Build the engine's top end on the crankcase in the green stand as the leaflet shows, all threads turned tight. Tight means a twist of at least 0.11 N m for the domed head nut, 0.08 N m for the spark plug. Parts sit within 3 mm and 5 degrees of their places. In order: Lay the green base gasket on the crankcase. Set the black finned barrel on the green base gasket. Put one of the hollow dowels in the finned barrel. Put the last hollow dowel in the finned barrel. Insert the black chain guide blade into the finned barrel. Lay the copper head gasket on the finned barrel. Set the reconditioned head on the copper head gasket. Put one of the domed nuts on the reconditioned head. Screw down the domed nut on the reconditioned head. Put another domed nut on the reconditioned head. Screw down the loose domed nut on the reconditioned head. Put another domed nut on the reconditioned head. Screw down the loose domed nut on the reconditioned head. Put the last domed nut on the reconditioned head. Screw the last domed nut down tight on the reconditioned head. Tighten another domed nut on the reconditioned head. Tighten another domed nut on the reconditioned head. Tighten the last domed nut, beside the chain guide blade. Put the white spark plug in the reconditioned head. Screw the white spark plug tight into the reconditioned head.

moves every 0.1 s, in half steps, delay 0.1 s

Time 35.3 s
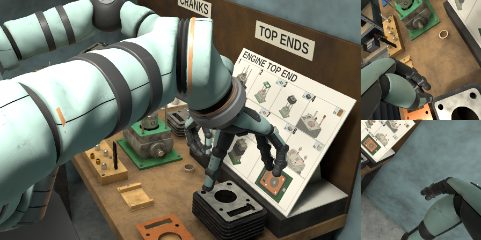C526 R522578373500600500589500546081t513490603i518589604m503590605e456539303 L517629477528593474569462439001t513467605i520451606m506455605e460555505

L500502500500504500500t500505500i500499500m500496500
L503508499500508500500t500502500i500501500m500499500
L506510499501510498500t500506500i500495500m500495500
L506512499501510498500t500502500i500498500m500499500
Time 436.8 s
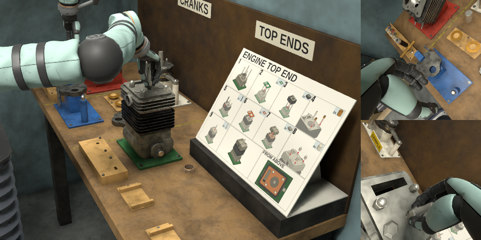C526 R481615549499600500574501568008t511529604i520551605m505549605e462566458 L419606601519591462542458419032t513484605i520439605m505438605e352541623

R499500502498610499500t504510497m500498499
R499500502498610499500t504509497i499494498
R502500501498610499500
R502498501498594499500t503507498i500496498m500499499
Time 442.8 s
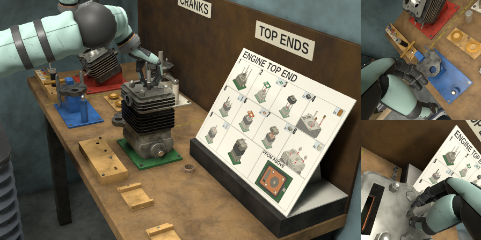C526 R480616549499600500600501491008t510529604i520550605m505549604e456555477 L419606601519591462542458419032t513484605i520439605m505438605e352541623

R502494501499564497500
R500492500499524497500t506512496
hold
R503494499
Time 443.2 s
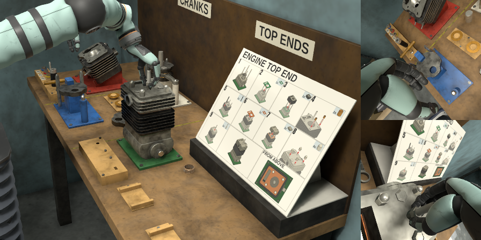C526 R480615549500600500583500445009t510529604i520551605m505549604e450552490 L419606602519591462542458419032t513484605i520439605m505438605e352541623

Rt505509498i499495499
R504492500t502503500i500499500m500499500
R504490500498494499500t500499500i500501500m500501500
R504492500498460499500i500502500m500502500
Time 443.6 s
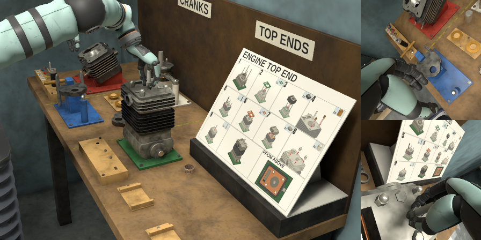C526 R480615549500600500583500445010t510528604i520551605m505549604e450552490 L418606602519591462542458419032t513484605i520439605m505438605e352541623

R503494499500422500500t501499499i500503500m500502500
R499496497502406501500i500503500m500502500
R500496496502404501500t501497500i500505500m500505500
R500496496500404500500t501496500m500506500
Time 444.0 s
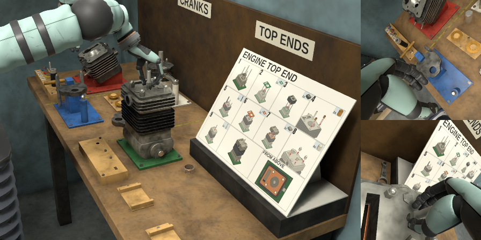C526 R481615550500600499600500490015t511525604i520553605m505552605e456554478 L419606602519591462542458419032t513484605i520439605m505438605e352541623

R499496497500404500500t502496500e523538422
R499496497502404501500t502497500
R499496497502404501500t501499500i500501500
R499498497500404500500
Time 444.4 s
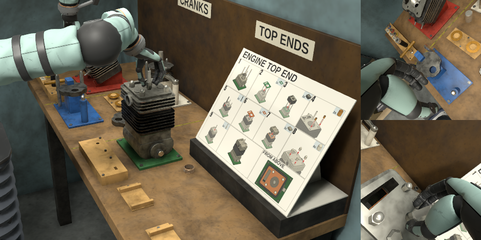C526 R481615549500600499580501559025t512520604i520557605m505558605e461562461 L419606602519591462542458419032t513484605i520439605m505438605e352541623

R499498497500404500500
R501498498502404501500
R500498500502404501500t500502500i500498500m500498500
R498498499502404501500t500504500i500496500m500496500
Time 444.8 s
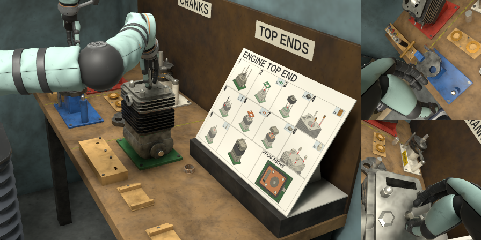C526 R481615549500600499520501598025t513520604i520558605m505558605e463571455 L419606601519591462542458419032t513484605i520439605m505438605e352541623

R497496501500404500500i500496500
R497496501500404500500t500503500i500496500m500496500
R496496500500418500500t500503500i500496500m500496500
R497498498500492500500i500501500
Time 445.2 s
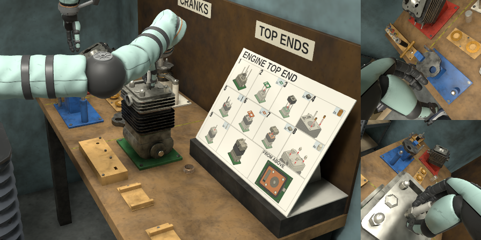C526 R482614549500600500449500586018t513524604i520555605m505554605e462579467 L419606601519591462542458419032t513484605i520439605m505438605e352541623

R498498496498570499500t500503501i500501500
R497496493499604497500t500501500i500498500e511476419
R499496494501610498500t501506498i499494499m500498499
R497496498503610499500t501512496i499490498m500494498
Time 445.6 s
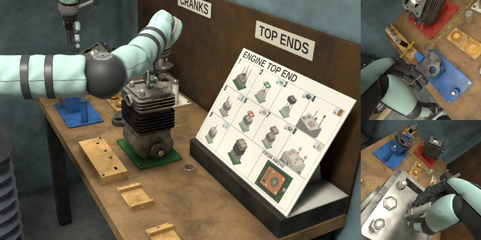C526 R481615549501600498478502598014t513526605i520554606m505551605e462576460 L419606602519591462542458419032t513484605i520439605m505438605e351541623

R497498501503608499500t501512496
R497498501503608499500
R497496501501608498500
R499496502501610498500t503512496
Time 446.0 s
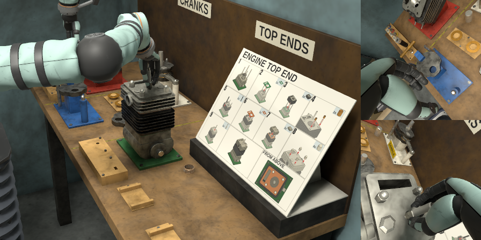C526 R481615549500600499557501582009t511528604i520550605m506548604e462565456 L419606601519591462542458419032t513484605i520439605m505438605e352541623

R499496502500612500500t504512496
R499496502498610499500
R499496502498610499500e462460606
R501496503499610497500
